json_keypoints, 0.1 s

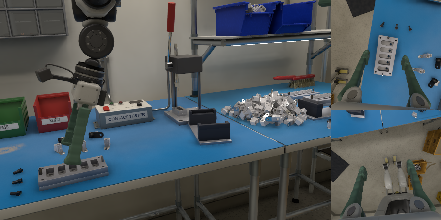R 431 50 361, 0 0 -100, 0 -100 0, 124. L 659 598 70, -1 34 -94, 100 4 0, 101. Camera 22 592 320, 91 -32 -27, -35 -94 -5
{"right": {"points": [430.5, 50.4, 481.2, 430.6, 122.4, 361.1, 430.6, -21.6, 361.2]}, "left": {"points": [659.9, 557.0, 182.4, 719.2, 600.1, 69.8, 598.3, 595.6, 69.4]}}

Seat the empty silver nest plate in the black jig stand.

{"right": {"points": [430.4, 50.7, 481.2, 430.5, 122.6, 361.1, 430.6, -21.4, 361.2]}, "left": {"points": [659.8, 557.0, 178.4, 719.2, 600.2, 65.8, 598.2, 595.6, 65.3]}}
